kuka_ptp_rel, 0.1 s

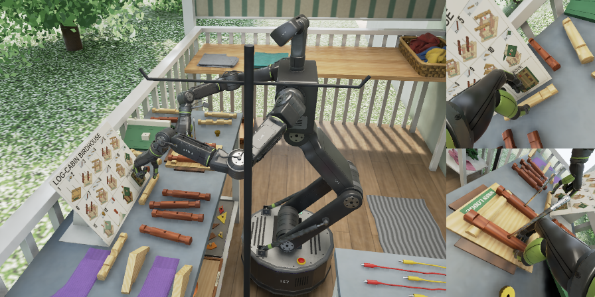R joints 73 9 -79 65 95 -64 -41, 510 76 34, -3 -3 -100, -1 100 -3, 18, tips 16 30 124, 24 64 126, 7 64 125, -10 43 56, -22 42 51. L joints 51 53 -38 81 55 -68 14, 595 398 69, 0 1 -100, -100 1 0, 36, tips 15 -21 124, 23 -73 125, 6 -72 126, -10 -40 66, -22 -39 59. Torso joints 385. Base. Camera 60 1535 942, 16 -83 -53, -98 -17 -3

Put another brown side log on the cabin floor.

R: GRIP(4.0)
R: SET_thumb({thumb_x -1.5, thumb_y -12.3, thumb_z 4.5})
R: SET_index({index_x 1.0, index_y 6.0, index_z 2.0})
R: SET_middle({middle_x 0.4, middle_y 5.1, middle_z 2.4})
